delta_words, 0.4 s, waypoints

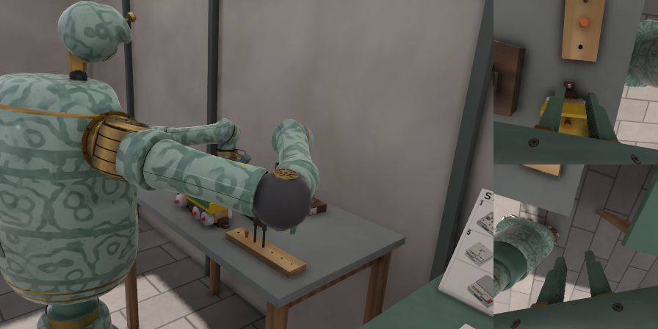R 109 437 891, 0 100 0, 93 0 -36, 26. L -39 528 1296, 7 99 -11, -84 0 -54, 29. Base. Camera 658, 1 31 95, 100 -4 0

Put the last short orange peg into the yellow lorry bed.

R right 0 tipaway 0 L right 63 down 20 near 84 tipnear 9 tipright 6 open 4 B500500500
